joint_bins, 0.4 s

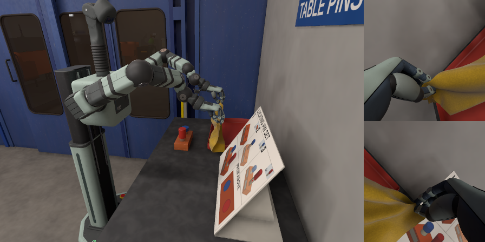R joints 119 8 65 94 62 32 -6, 610 -15 170, 37 0 -93, 93 1 37, 0, tips 13 35 104, 20 45 106, 4 44 106, -9 36 47. L joints 132 52 43 109 32 27 -43, 608 271 170, 37 0 -93, -93 0 -37, 0, tips 13 -31 105, 20 -42 106, 2 -39 105, -8 -36 47. Torso joints 684. Base. Camera 633 -906 557, -20 90 -40, 98 21 -3

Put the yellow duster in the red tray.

122 94 129 102 134 134 141 0 128 128 128 128 128 128 128 128 128 128 128 128 133 156 115 122 101 121 90 0 128 128 128 128 128 128 128 128 128 128 128 128 128 128 128 128
